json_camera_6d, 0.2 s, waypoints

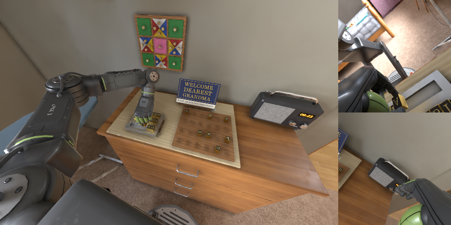R 446 3 252, 0 71 71, 40 -65 65, 96, tips 15 -12 123, 21 106 124, 4 106 125, -13 107 122, -28 104 102. L -125 47 604, 1 71 70, 28 -67 68, 11, tips 16 -29 124, 16 -64 126, 7 -45 62, -10 -43 56, -22 -42 51. Base. Head 24 45. Camera 533, 0 -71 -71
{"right": {"position": [0.446, 0.003, 0.252], "rotation": [-0.917, -0.283, 0.282, 0.399, -0.647, 0.649], "gripper": 0.096, "thumb": [0.015, -0.012, 0.123], "index": [0.021, 0.106, 0.124], "middle": [0.004, 0.106, 0.125], "ring": [-0.013, 0.107, 0.122], "little": [-0.028, 0.104, 0.102]}, "left": {"position": [-0.125, 0.047, 0.604], "rotation": [-0.959, -0.196, 0.206, 0.285, -0.674, 0.681], "gripper": 0.011, "thumb": [0.016, -0.029, 0.124], "index": [0.016, -0.064, 0.126], "middle": [0.007, -0.045, 0.062], "ring": [-0.010, -0.043, 0.056], "little": [-0.022, -0.042, 0.051]}, "base": [0.000, 0.000, 0.000], "head": [0.410, 0.784]}

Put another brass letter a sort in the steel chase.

{"right": {"position": [0.446, 0.003, 0.252], "rotation": [-0.917, -0.283, 0.282, 0.399, -0.648, 0.649], "gripper": 0.096, "thumb": [0.015, -0.012, 0.123], "index": [0.021, 0.106, 0.124], "middle": [0.004, 0.106, 0.125], "ring": [-0.013, 0.107, 0.122], "little": [-0.028, 0.104, 0.102]}, "left": {"position": [-0.125, 0.047, 0.603], "rotation": [-0.959, -0.195, 0.206, 0.284, -0.675, 0.681], "gripper": 0.000, "thumb": [0.018, -0.046, 0.119], "index": [0.018, -0.045, 0.120], "middle": [0.007, -0.044, 0.063], "ring": [-0.011, -0.042, 0.056], "little": [-0.021, -0.042, 0.051]}, "base": [0.000, 0.000, 0.000], "head": [0.409, 0.784]}
